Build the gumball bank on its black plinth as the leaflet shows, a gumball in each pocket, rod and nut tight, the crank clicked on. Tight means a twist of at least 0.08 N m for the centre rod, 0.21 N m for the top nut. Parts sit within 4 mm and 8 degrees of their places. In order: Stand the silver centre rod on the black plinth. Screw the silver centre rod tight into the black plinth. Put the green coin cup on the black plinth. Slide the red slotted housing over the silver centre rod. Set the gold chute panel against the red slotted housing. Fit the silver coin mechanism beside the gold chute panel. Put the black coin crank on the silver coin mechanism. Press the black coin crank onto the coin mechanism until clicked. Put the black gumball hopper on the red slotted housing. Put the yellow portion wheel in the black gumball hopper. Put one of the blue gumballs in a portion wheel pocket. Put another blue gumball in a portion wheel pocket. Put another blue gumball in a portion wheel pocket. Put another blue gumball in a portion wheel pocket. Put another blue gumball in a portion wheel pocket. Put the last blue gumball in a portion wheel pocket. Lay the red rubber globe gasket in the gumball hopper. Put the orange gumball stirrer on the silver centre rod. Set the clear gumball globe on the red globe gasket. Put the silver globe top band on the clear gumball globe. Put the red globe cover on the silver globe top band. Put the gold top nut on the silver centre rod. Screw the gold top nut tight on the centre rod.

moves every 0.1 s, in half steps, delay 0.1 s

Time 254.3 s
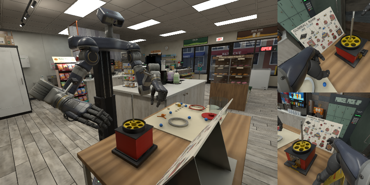C514 R458558368546585525578474443096t515467610i521626610m504627612r488627608l470622587e386549435 L524560430477596486454502589024t515481625i515427625m506457575r490460566l479461559e509559521

L557518584503500497500t500497500i500501500m500499500r499500500
L555518586503500497500t500496500i500504500m500500499r500500499
L555518586503502497500t501491499i501509499m500500497r500500498l500499498
L557518584503502497500t500501500i500499500m500500501r500500501l500499500
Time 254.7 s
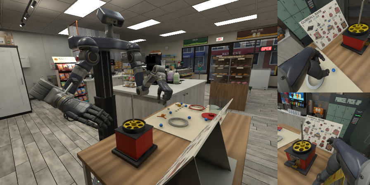C514 R458558368546585525578474443096t515467610i521626610m504627612r488627608l470622587e386549435 L537564448479597488454501589016t515476624i516432625m506457573r490460565l479461559e505562532

L558518586503500497500t500503500r500500501l500500501
L557518587501500496500m500500502
L555516586501500496500
L557518584
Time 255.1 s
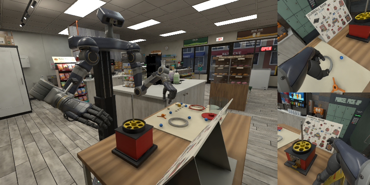C514 R458558368546585525578474443096t515467610i521626610m504627612r488627608l470622587e386549435 L549569467482598489454502589021t515478624i515428625m506457574r490460566l478461560e501563537

L557518584503500497500
L557518584
L557518584503500497500
L558518586503500497500
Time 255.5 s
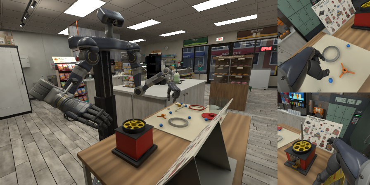C514 R458558368546585525578474443096t515467610i521626610m504627612r488627608l470622587e386549435 L562573486483598490455501589021t515478624i515428625m506457574r490460566l478461560e501564539

L557518587503500497500
L555518586501500496500
L557518584501500496500
L557518584503500497500
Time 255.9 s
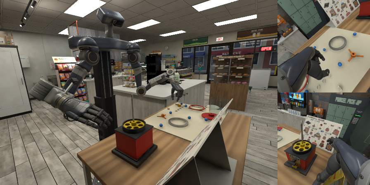C514 R458558368546585525578474443096t515467610i521626610m504627612r488627608l470622587e386549435 L575577504486599491455501589021t515478624i515428625m506457574r490460566l478461560e506563539

L557518584503500497500
L555518586503500497500
L555518586501500496500
L557516584501500496500
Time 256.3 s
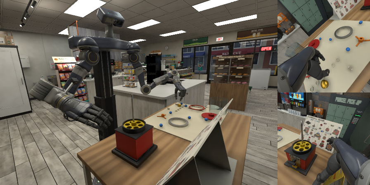C514 R458558368546585525578474443096t515467610i521626610m504627612r488627608l470622587e386549435 L587581523488599493455501589021t515478624i515428625m506457574r490460566l478461560e516560541

L557516584503500497500
L554518584503500497500
L552518580503500494500
L544512566
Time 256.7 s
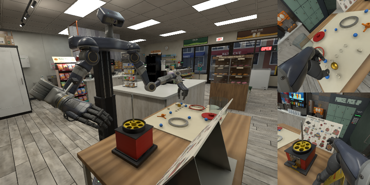C514 R458558368546585525578474443096t515467610i521626610m504627612r488627608l470622587e386549435 L600585541490599494455501589021t515478624i515428625m506457574r490460566l478461560e527555547

L532508550
L515504527
L503500509
L499498501501498499500
